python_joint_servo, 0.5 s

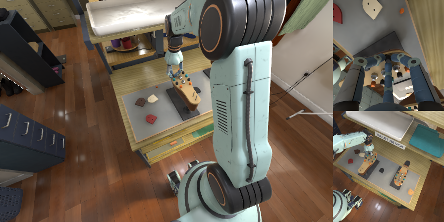R joints 9 25 84 1 63 52, 528 -83 187, 0 -1 -100, 48 -88 1, 14, tips 0 -17 146, 13 8 147, -12 6 146. Torso joints 266. Base. Camera 36 181 661, 49 -22 -84, -41 -91 0
arm.servo_j([0.152, 0.438, 1.463, 0.015, 1.096, 0.910])
arm.gripper.move(0.014)
arm.move_thumb(0.000, -0.017, 0.146)
arm.move_index(0.013, 0.008, 0.147)
arm.move_middle(-0.012, 0.006, 0.146)
torso.move(0.266)
base.move(0.000, 0.000, 0.000)

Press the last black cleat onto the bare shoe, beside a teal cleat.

arm.servo_j([0.150, 0.424, 1.445, 0.015, 1.128, 0.913])
arm.gripper.move(0.019)
arm.move_thumb(0.000, -0.018, 0.146)
arm.move_index(0.015, 0.009, 0.146)
arm.move_middle(-0.014, 0.008, 0.146)
